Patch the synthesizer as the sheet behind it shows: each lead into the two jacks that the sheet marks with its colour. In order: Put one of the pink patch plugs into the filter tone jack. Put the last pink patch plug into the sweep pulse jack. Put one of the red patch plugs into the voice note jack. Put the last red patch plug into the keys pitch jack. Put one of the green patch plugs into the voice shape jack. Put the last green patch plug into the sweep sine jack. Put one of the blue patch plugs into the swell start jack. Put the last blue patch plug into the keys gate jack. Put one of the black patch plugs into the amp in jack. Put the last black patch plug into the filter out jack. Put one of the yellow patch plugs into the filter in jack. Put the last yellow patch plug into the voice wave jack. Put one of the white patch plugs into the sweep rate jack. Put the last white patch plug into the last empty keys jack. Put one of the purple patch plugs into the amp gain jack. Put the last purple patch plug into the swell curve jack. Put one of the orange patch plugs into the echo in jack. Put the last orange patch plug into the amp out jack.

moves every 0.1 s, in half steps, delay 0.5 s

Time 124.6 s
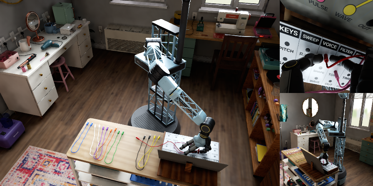C539 R597839491494600497400494496019t500478658i530621660m500520660r470622659e524712557

R500474500
R500438500
R501406502
R496384501
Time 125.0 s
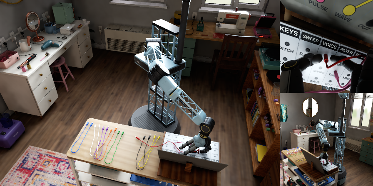C539 R597839491494600497400494496021t500477657i530625657m500521660r470624657e524712557

R487382505
R463406515503496501500
R435436525503490501500
R405468536501486502500e418444525
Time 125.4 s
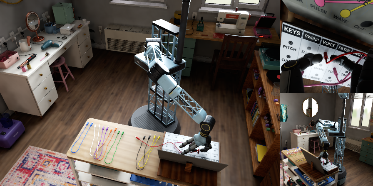C539 R597832491494600497400494496021t500477657i530625657m500521660r470624657e523707558

R385490545501482504500e406450529
R376500551503480503500e400458534
R375500549503478503500
R375500549501478504500
